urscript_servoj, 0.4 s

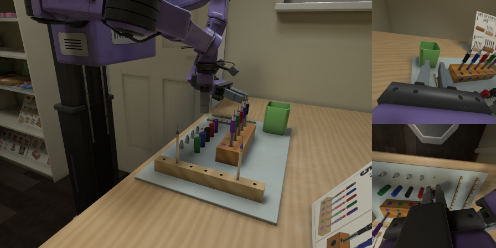R joints 87 17 77 105 -70 -92 -78, 393 23 85, 1 0 -100, -24 97 0, 12. L joints 113 6 10 127 -49 106 131, 493 142 106, 93 -29 -21, -30 -96 0, 23. Torso joints 756. Base. Camera 630 -701 333, -36 86 -37, 92 39 2
servoj([1.5155, 0.2978, 1.3481, 1.8278, -1.2132, -1.6129, -1.3579]) # right
rq_move(223) # right
servoj([1.9654, 0.0991, 0.1778, 2.2104, -0.8537, 1.8546, 2.2931]) # left
rq_move(193) # left
set_torso([0.756])
set_base([0.000, 0.000, 0.0000])

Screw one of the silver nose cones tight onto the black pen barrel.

servoj([1.5849, 0.2866, 1.5067, 1.6366, -0.9890, -1.8253, -1.9158]) # right
rq_move(255) # right
servoj([1.8724, -0.0250, 0.4173, 2.0955, -0.6330, 1.8365, 2.1561]) # left
set_base([0.000, 0.000, 0.0001])
